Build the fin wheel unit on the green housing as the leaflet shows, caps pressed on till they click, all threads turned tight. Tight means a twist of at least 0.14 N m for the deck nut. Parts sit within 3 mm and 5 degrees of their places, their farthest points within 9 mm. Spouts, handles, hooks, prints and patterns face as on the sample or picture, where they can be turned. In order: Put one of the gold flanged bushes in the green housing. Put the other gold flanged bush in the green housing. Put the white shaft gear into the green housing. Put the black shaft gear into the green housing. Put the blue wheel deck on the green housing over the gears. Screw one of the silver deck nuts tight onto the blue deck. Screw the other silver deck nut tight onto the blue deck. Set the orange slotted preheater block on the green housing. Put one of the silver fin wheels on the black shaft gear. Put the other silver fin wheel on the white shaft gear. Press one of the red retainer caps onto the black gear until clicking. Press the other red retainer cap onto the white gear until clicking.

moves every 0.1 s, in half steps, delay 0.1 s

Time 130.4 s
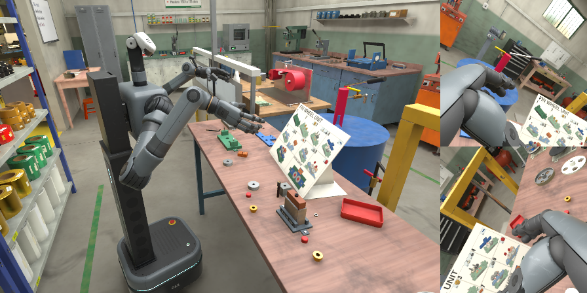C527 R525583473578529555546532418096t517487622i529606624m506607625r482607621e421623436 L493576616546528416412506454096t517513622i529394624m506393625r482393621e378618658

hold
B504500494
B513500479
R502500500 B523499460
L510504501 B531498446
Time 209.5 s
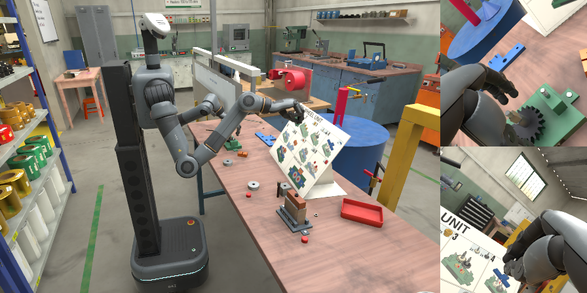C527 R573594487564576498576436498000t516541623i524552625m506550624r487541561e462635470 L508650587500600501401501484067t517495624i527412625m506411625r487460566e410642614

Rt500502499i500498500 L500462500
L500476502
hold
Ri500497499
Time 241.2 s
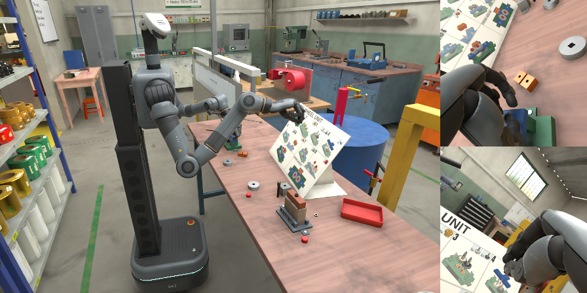C527 R573594487564576498576435498000t516541623i524552625m506550624r487541561e462635470 L511652571501600500425501566007t516470608i525437609m506456575r487460567e424632639

L542502533t501500500
L524502556
L502502558t491497499
L475504514
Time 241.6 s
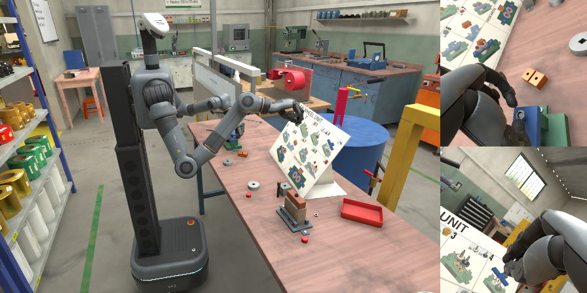C527 R573594486565576498576435498000t516541623i524552625m506550624r487541561e461635470 L516652577501600500425501566009t520472608i525437609m506456575r487460567e427631640

R502500504 L460504473t497501500
L475504450i500501500
L505500454
R498498498 L535500492t501501500
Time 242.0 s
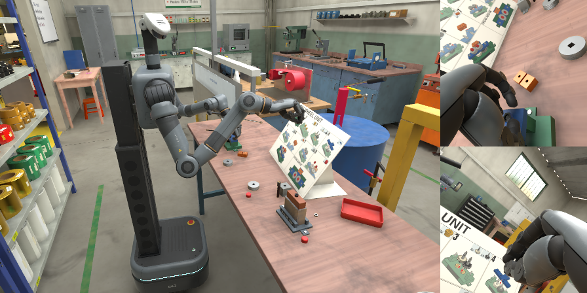C527 R573594487565576498576435498000t516541623i524552625m506550624r487541561e462635470 L511652571501600500425501566007t516470607i525437609m506456575r487460567e424632639

L542502533
L522502556
L500504558t491498500
R507502509 L478504523
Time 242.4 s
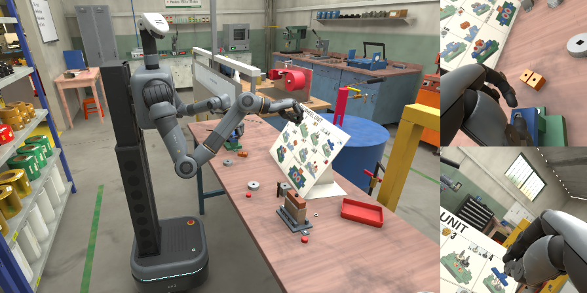C527 R572594486565576498576435498000t516541623i524552625m506550624r487541561e461635469 L515652576501600500424501566009t521472608i525437609m506456575r487460567e427631640

L462504473
L475506450
L505500454
R498500498 L535498492t500501500
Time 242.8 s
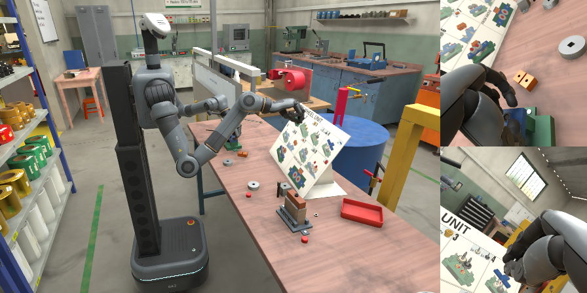C527 R573594487564576498576435498000t516541623i524552625m506550624r487541561e462635470 L511653571501600500425501566007t516470608i525437609m506456575r487460567e424632639

L542500535t501500500
L522502558
L500504558t491497500
L477504516e468502506
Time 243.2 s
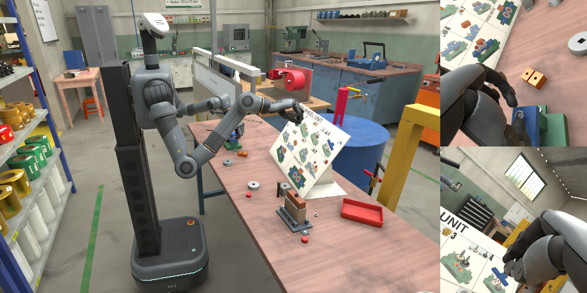C527 R572594486565576498576435498000t516541623i524552625m506550624r487541561e461635470 L515653577501600500424501566008t520471608i525437609m506456575r487460567e427631640

L462504473t497501500
R498498500 L475504450t497505501
L505500454t500502500
R498500498 L535498492
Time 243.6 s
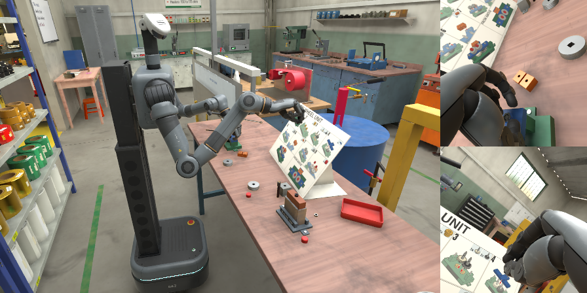C527 R573594487565576498576435498000t516541623i524552625m506550624r487541561e462635470 L511653571501600500425501566007t516470608i525437609m506456575r487460567e424632639

L542502533
L522502556
L500502558t491497500
L477504518t493497499
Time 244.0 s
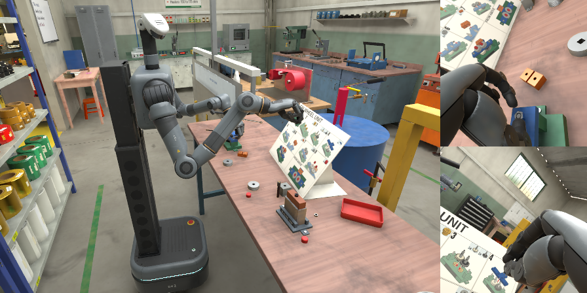C527 R572594486565576498576435498000t516541623i524552625m506550624r487541561e461635469 L515653577501600500424501566009t520472608i525437609m506456575r487460567e427631639

R504500504 L464504473t497501500
L477504452
L505500456
L533498492t501501500
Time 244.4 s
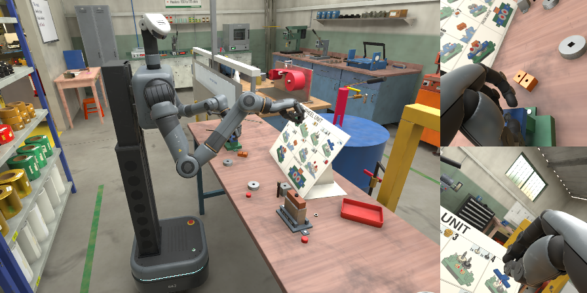C527 R573594487565576498576435498000t516541623i524552625m506550624r487541561e462635470 L511653571501600500425501566007t517470607i525437609m506456575r487460567e424632639

L542502533
R502502502 L522502556
L500502560t493498500
R505502508 L480502529t490498500
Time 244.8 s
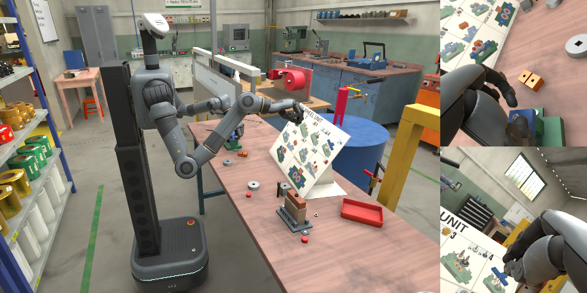C527 R572594486565576498576435498000t516541623i524552625m506550624r487541561e461635470 L515653576501600500424501566009t523472608i525437609m506456575r487460567e427631639

L465502478t495499500
L482504473t495503501
L509500487t498502500
R498498498 L518498497t501501500
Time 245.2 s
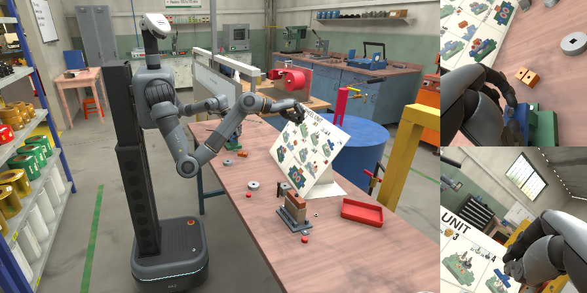C527 R573594487564576498576436498000t516541623i524552625m506550624r487541561e462635470 L512653574501600500425501566007t516470608i525437609m506456575r487460567e424631640

hold
hold
hold
hold
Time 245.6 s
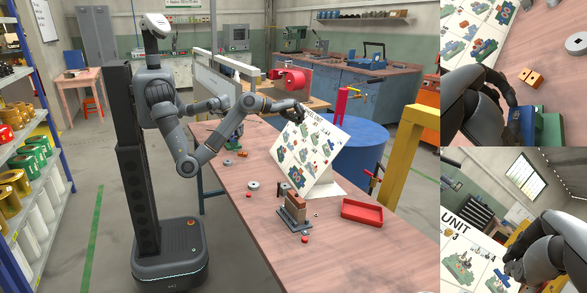C527 R573595487564577498576436498000t516541623i524552625m506550624r487541561e462635470 L514653574501600500425501566007t517471607i525437609m506456575r487460567e426631640

hold
L495502480
L496502466
L515500493
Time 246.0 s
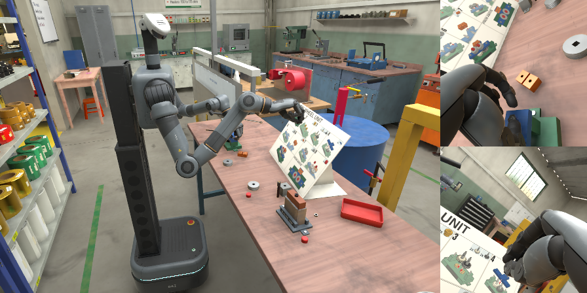C527 R573594487564576498576436498000t516541623i524552625m506550624r487541561e462635470 L513653572501600500425501566009t517473608i525437609m506456575r487460567e426632639

L532500526t501497499
L523502548t498496498e491492515
L497502546t497495498
L467502508t499498499
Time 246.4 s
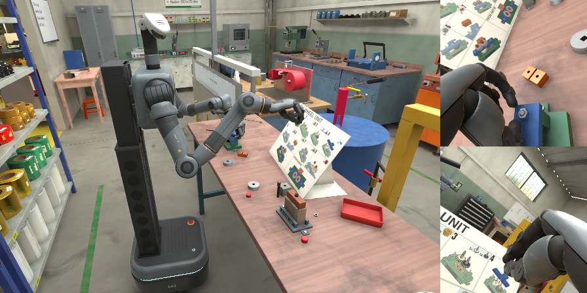C527 R573595487564576498576436498000t516541623i524552625m506550624r487541561e461635470 L516653577501600499425501566007t518470608i525437609m506456575r487460567e427631640

L458500471t498503501
R496496504 L477500454t499504501
L509500459
L536500494
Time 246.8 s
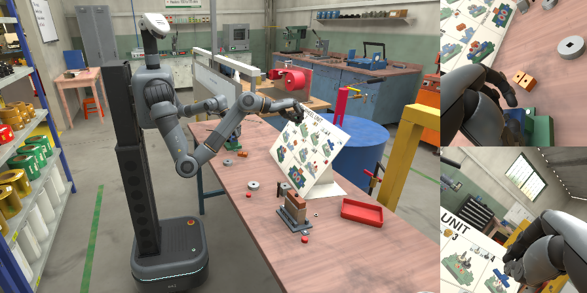C527 R573594487565576498576435498000t516541623i524552625m506550624r487541561e462635470 L511653571501600500425501566007t517470607i525437609m506456575r487460567e424632639

L542500533
L522502556
L500504558t493498500
L477504518t493498499
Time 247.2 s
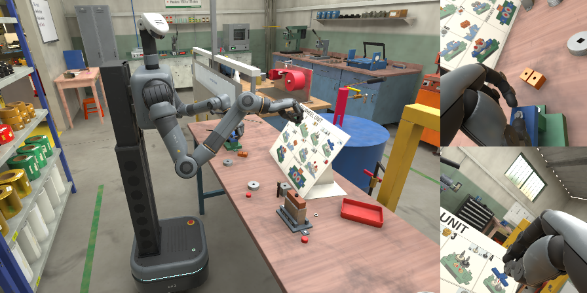C527 R572594486565576498576435498000t516541623i524552625m506550624r487541561e461635470 L515653577501600500425501566008t520472608i525437609m506456575r487460567e427631639

L464502473
L477502450t496504501
L505498454t499502500
R498500498 L533498492
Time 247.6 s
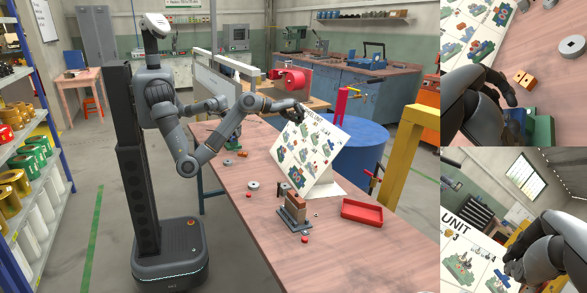C527 R573594487565576498576435498000t516541623i524552625m506550624r487541561e462635470 L511653571501600500425501566007t516470608i525437609m506456575r487460567e424632639

L542502535t501500500
L522502556
L500502558t491497500
L477504518
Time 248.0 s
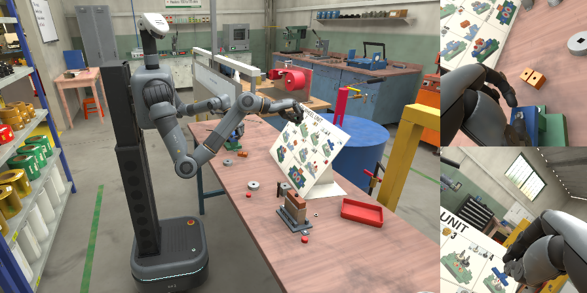C527 R572594486565576498576435498000t516541623i524552625m506550624r487541561e461635470 L515653577501600500424501566009t520472608i525437609m506456575r487460567e427631640

L464502473e477512486
R498498500 L475504450t497504501
L505500454
R498498498 L534498494t501501500
